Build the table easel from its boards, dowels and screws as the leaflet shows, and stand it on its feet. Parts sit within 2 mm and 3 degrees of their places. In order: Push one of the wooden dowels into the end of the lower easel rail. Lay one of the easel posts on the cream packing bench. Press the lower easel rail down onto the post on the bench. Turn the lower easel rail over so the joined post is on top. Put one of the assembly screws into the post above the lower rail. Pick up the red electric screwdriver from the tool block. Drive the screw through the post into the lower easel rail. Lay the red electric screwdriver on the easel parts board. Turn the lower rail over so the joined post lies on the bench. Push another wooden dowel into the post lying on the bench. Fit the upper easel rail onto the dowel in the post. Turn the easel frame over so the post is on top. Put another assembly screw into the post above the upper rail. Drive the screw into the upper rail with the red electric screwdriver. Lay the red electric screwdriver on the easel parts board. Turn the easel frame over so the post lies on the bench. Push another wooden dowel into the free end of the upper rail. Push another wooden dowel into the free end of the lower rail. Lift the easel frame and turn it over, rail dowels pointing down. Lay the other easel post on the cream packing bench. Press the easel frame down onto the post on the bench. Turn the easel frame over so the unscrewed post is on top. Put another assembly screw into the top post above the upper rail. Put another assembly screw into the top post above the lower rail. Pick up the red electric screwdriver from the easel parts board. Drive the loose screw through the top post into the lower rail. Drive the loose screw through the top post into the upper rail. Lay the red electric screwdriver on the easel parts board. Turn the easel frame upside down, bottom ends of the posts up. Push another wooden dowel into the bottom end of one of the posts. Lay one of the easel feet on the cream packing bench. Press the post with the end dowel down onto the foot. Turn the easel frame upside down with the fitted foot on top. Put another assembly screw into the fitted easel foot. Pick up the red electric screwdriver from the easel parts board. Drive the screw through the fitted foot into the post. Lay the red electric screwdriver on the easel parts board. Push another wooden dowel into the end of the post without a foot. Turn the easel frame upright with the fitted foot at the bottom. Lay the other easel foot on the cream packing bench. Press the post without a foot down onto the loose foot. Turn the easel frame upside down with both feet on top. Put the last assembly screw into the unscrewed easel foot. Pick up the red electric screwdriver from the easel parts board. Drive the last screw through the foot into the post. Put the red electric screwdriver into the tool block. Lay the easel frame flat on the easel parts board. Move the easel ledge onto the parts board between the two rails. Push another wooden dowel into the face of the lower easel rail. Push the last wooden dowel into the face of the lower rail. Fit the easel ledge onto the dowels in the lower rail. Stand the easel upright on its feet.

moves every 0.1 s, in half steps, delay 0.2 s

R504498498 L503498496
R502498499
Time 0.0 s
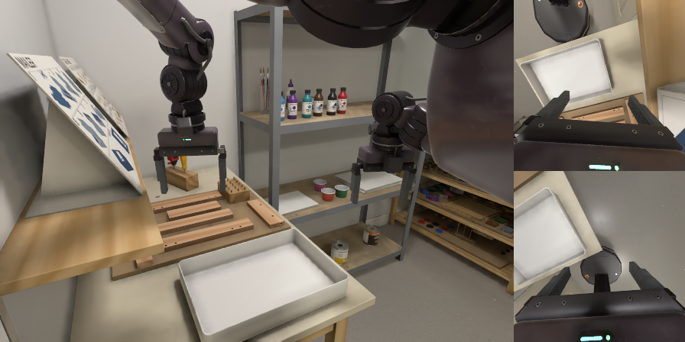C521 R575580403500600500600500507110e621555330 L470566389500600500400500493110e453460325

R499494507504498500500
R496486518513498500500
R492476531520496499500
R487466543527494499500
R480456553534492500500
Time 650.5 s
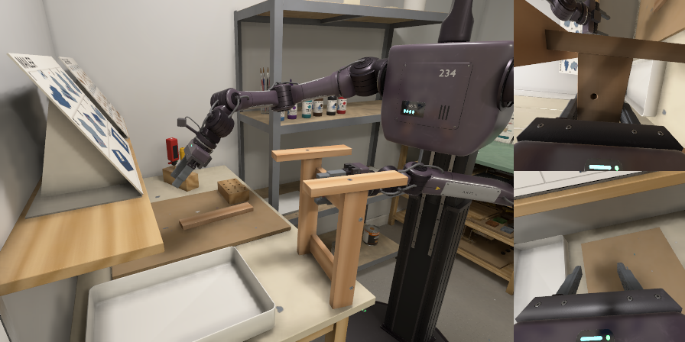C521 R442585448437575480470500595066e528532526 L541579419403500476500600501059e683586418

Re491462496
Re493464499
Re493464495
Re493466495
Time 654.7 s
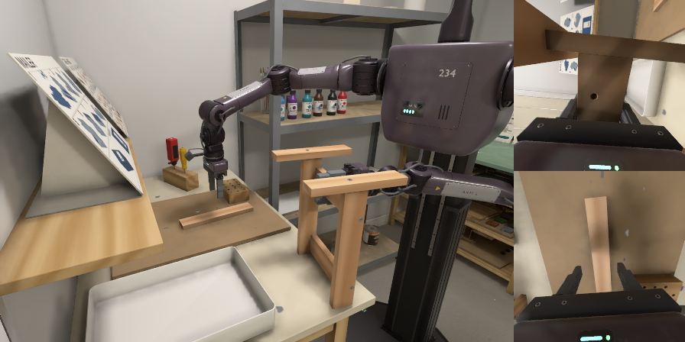C521 R466616489500600500452500588066e525518524 L541579419403500476500600501059e683586418

R502556504
R501560502500498500500
R502554504
R503542501500500500500
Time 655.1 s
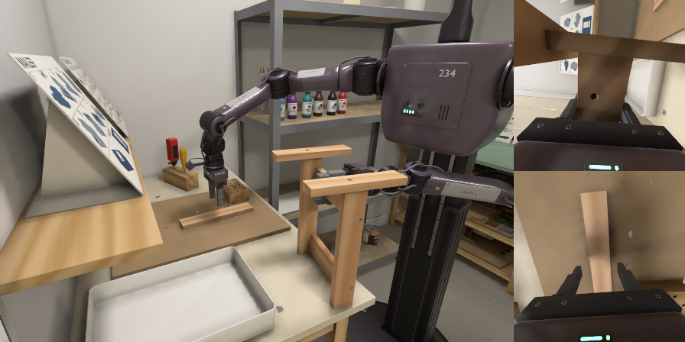C521 R466627490500600500452500588066e524523520 L541579419403500476500600501059e683586418

R503532501
R504526500
R504520498
R503512501
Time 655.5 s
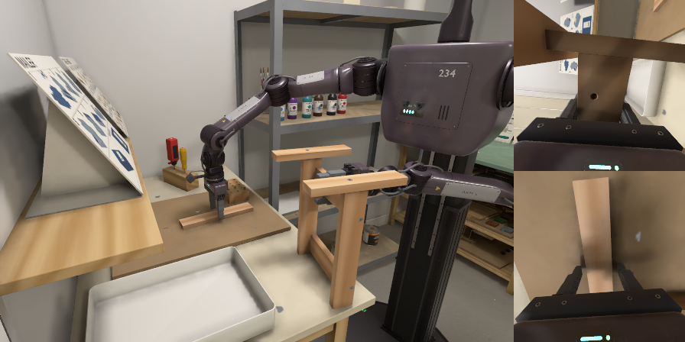C521 R466636490501600500452500588066e523528516 L541579419403500476500600501059e683586418

hold
hold
R504498498500500500460
R504498498500500500460
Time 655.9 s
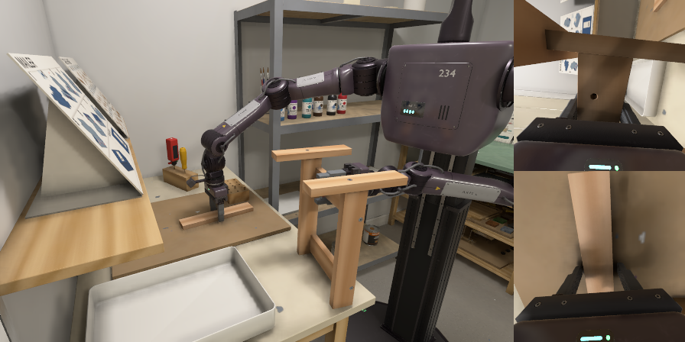C521 R466639490500600500452500588066e523529516 L541579419403500476500600501059e683586418

R504498500500500500460
R503496501500500500460
R503496501500500500490
R503496501501500502490
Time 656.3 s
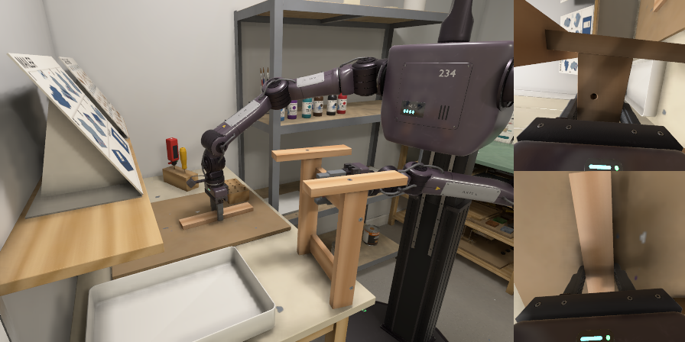C521 R466639490501600500452500588050e523529515 L541579419403500476500600501059e683586418

R504496498501500502490
hold
hold
hold
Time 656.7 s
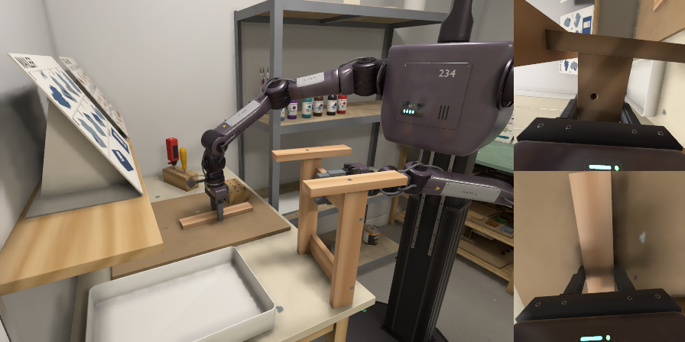C521 R466639490500600500452500588050e523529516 L541579419403500476500600501059e683586418

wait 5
R503496501
hold
hold
hold
R502488499 L502494499
R502478499 L502488499500502500500
R504462500 L499482498500512500500
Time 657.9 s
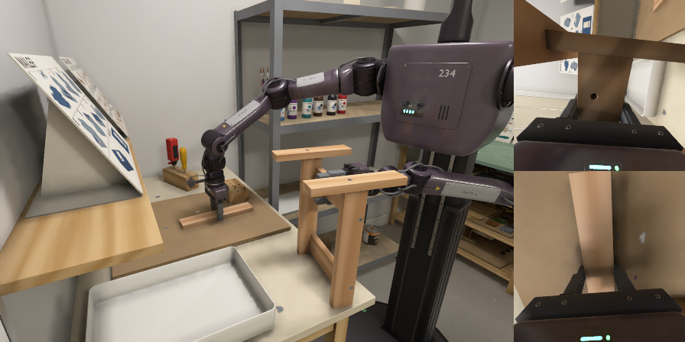C521 R466639490500600500452500588050e523528516 L541579419403500476500600501059e683586418

R506448499 L495478498501522502500
R506436495498498501500 L488480495497536504500
R506432486498492501500 L486486494494546501500
R508436469498482505500e499470512 L487482484487542500500
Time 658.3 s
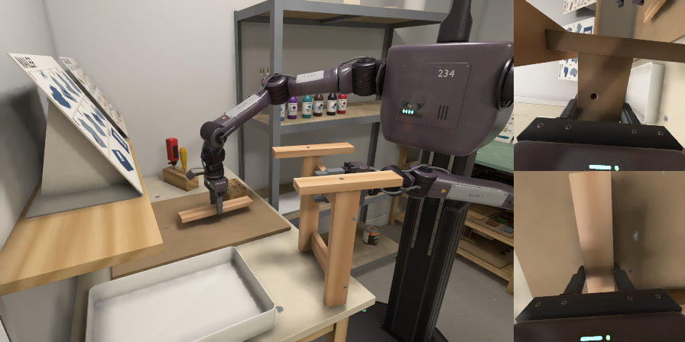C521 R466629489500600500451500587050e524524521 L539577419400500494500600503059e683587408

R512444446496472509500e504470512 L491476475477534503500
R518454427493462513500 L499468464462520509500
R521460410493452517500 L508462455450508513500
R521460403492446520500 L513462452447502514500
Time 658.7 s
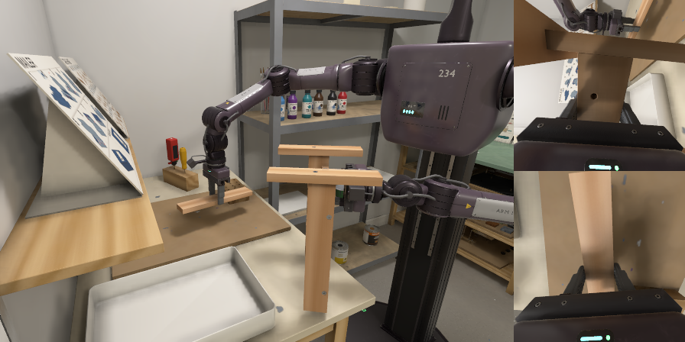C521 R468617478494600496434499575050e525518525 L537574414402502521499599486059e679585386

R522460400492446520500 L515470451447500514500
R523460398493448522500 L518484452447498514500
R522460396496448522500e487486475 L519494454445498515500
R521462398499448523500e485488467 L522506457445500515500
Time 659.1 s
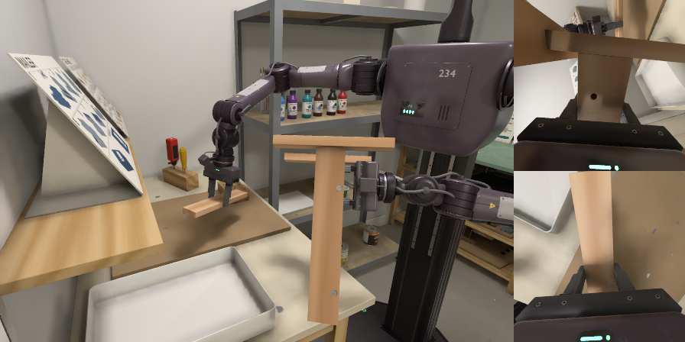C521 R473609456482597486410490543050e525516524 L539569404402501521490584447059e682580374

R522460400500448525500e485490463 L526514459447500514500
R522460400501448527500e486490460 L526518459446500513500
R522460400501450529500e484486452 L527518461446500513500
R522460400502452530500e486484448 L527516461444498514500
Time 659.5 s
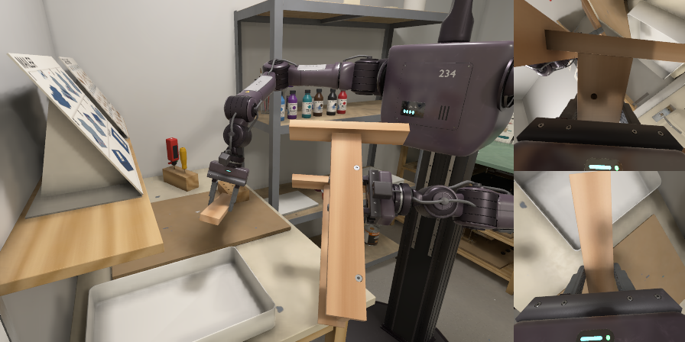C521 R477601434472593476404472505050e522513517 L544573395402500521482554418059e688573366

R522460400504452529500e487484441 L526518464446498513500
R522460400505452531500 L523514466452500512500
R523458402506454533500 L518510470460500510500
R520464413507458530500 L513506482470500507500
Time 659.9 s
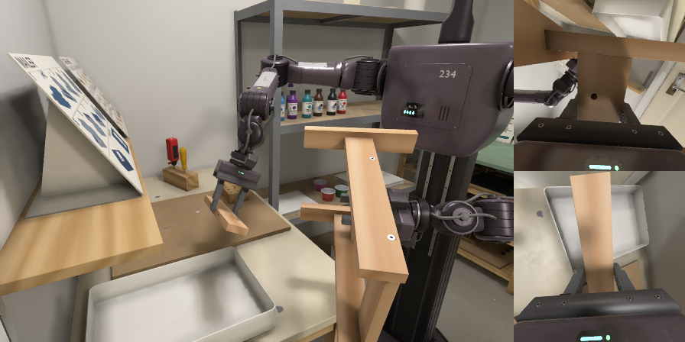C521 R481593411462586466418452469049e520509505 L549577386402499521479517404059e693567361

R517468425505466527500 L510502493481500503500
R512476451503476519500 L505498497489500501500
R510484472501484511500
R506492490 L502494504495500503500
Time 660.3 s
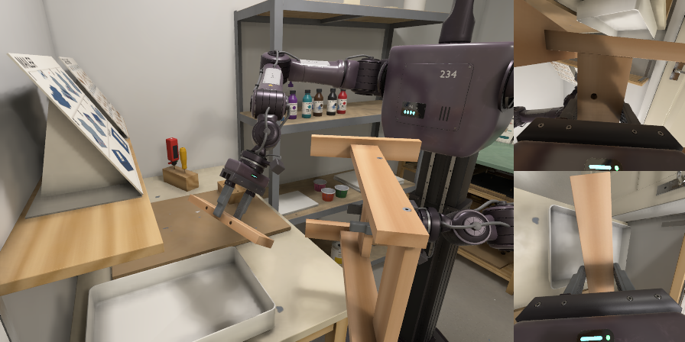C521 R485587394456580459440439448049e519507495 L551579383402500521479503402059e694565359

R503496501
hold
L501494502494500501500
hold
